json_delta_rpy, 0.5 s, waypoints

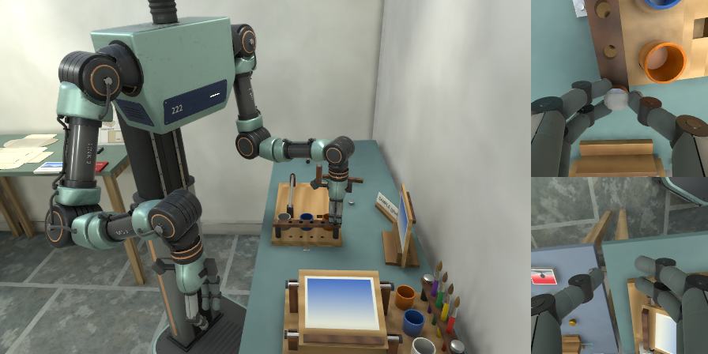R 414 -320 192, 11 2 -99, -45 89 -3, 29, tips 0 -24 146, 12 23 146, -12 23 146. L 433 229 98, 0 0 -100, -33 94 0, 13, tips 0 15 145, 12 -15 147, -12 -14 146. Base. Camera 832 -629 767, -54 69 -48, 81 59 -6

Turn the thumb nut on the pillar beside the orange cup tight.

{"right": {"position": {"x": -0.7, "y": -0.3, "z": 0.2}, "thumb": {"thumb_x": 0.0, "thumb_y": -0.1, "thumb_z": 0.0}, "index": {"index_x": 0.0, "index_y": 0.1, "index_z": -0.1}, "middle": {"middle_x": 0.0, "middle_y": 0.1, "middle_z": -0.1}}, "left": {"position": {"x": -0.8, "y": -0.4, "z": 4.0}, "rotation": {"roll": 0.0, "pitch": 0.0, "yaw": -42.1}, "grip": 0.12, "thumb": {"thumb_x": 0.0, "thumb_y": 1.1, "thumb_z": 0.1}, "index": {"index_x": 0.0, "index_y": -1.1, "index_z": 0.1}, "middle": {"middle_x": 0.0, "middle_y": -1.1, "middle_z": 0.1}}}
